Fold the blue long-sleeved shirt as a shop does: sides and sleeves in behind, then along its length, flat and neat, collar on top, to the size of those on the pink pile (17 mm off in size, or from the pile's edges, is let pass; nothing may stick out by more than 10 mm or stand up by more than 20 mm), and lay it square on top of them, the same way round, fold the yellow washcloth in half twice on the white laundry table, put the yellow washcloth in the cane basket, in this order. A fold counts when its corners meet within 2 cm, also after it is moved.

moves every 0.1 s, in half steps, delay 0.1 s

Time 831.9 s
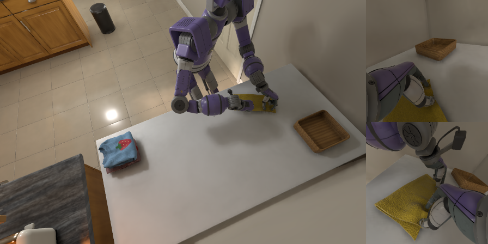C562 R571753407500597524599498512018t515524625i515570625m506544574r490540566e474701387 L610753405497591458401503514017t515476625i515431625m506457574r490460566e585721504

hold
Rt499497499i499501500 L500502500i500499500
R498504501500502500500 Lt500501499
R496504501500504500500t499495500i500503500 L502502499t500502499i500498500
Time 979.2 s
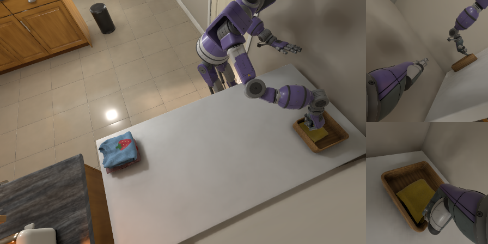C562 R650738368481596520567528431000t521544580i518545624m506544575r490540566e569684393 L653738497545567441460574554029t555396574i527356597m504347602r483355597e577703592

R508486481
R510490480
R510492480
R510494480
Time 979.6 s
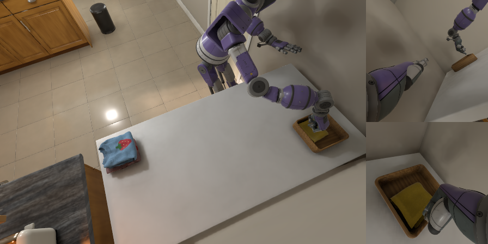C562 R652736364480596520566528431000t521544580i517547624m506544575r490540566e573682393 L653738497545567441460574554029t555396574i527356597m504347602r483355597e577703592

R511496479
R511496479
R510496477
R510498480
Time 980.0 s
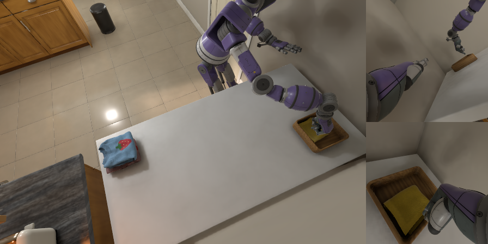C562 R654735358481596520566528431000t521544580i517547624m506544575r490540566e577679394 L653738497545567441460574554029t555396574i527356597m504347602r483355597e577703592

R510498480
R506500485
hold
hold
